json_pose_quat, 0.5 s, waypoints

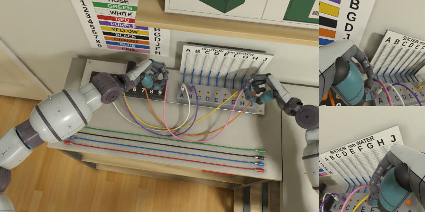R 941 -251 142, -1 85 -53, 100 1 0, 0, tips 22 49 134, 28 65 137, 9 56 78. L 934 47 134, 0 -80 -60, -100 -1 2, 0, tips 21 -49 134, 30 -65 137, 9 -56 79. Base. Camera 478 -9 1094, 34 6 -94, 16 -99 -1
{"right": {"position": [0.941, -0.251, 0.142], "rotation": [0.344, -0.616, -0.622, -0.338], "gripper": 0.000, "thumb": [0.022, 0.049, 0.134], "index": [0.028, 0.065, 0.137], "middle": [0.009, 0.056, 0.078]}, "left": {"position": [0.934, 0.047, 0.134], "rotation": [0.320, 0.638, -0.627, 0.313], "gripper": 0.000, "thumb": [0.021, -0.049, 0.134], "index": [0.030, -0.065, 0.137], "middle": [0.009, -0.056, 0.079]}, "base": [0.000, 0.000, 0.000]}

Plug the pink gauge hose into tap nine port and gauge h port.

{"right": {"position": [0.941, -0.252, 0.142], "thumb": [0.026, 0.060, 0.128], "index": [0.030, 0.054, 0.129]}, "left": {"position": [0.932, 0.049, 0.098], "rotation": [0.257, 0.678, -0.652, 0.222], "thumb": [0.027, -0.064, 0.125], "index": [0.031, -0.050, 0.127]}}
